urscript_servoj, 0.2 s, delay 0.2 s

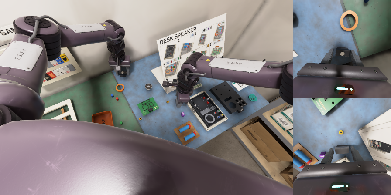R joints 83 9 -121 74 -57 1 -129, 486 -42 34, 0 0 -100, 96 28 0, 56. L joints 77 35 -109 56 -61 5 132, 568 313 34, 0 0 -100, -29 96 0, 56. Torso joints 840. Base. Camera 118 21 711, 44 14 -89, 30 -95 0
servoj([1.4473, 0.1605, -2.1134, 1.2970, -0.9910, 0.0255, -2.2487]) # right
rq_move(126) # right
servoj([1.3363, 0.6051, -1.9078, 0.9800, -1.0685, 0.0844, 2.2998]) # left
rq_move(126) # left
set_torso([0.840])
set_base([0.000, 0.000, 0.0000])

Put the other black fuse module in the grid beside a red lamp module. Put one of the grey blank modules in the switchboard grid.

servoj([1.4476, 0.1619, -2.1139, 1.2990, -0.9922, 0.0256, -2.2485]) # right
rq_move(219) # right
servoj([1.3354, 0.6059, -1.9076, 0.9790, -1.0684, 0.0866, 2.2979]) # left
rq_move(219) # left
set_base([0.000, 0.000, 0.0003])
